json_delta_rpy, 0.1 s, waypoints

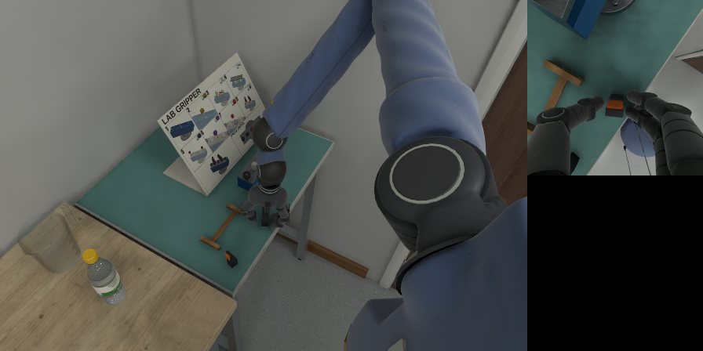R 270 -648 28, 6 -9 -99, -99 10 -7, 36, tips 0 -30 176, 15 29 178, -15 28 178. Base. Camera 313 60 1071, -4 -65 -76, -100 5 0

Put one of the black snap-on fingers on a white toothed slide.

{"arm": {"position": {"x": -0.3, "y": 0.6, "z": 0.5}, "rotation": {"roll": 0.0, "pitch": -0.1, "yaw": 0.0}, "thumb": {"thumb_x": 0.0, "thumb_y": -0.2, "thumb_z": 0.0}, "index": {"index_x": 0.0, "index_y": 0.3, "index_z": 0.1}, "middle": {"middle_x": 0.0, "middle_y": 0.2, "middle_z": -0.1}}}
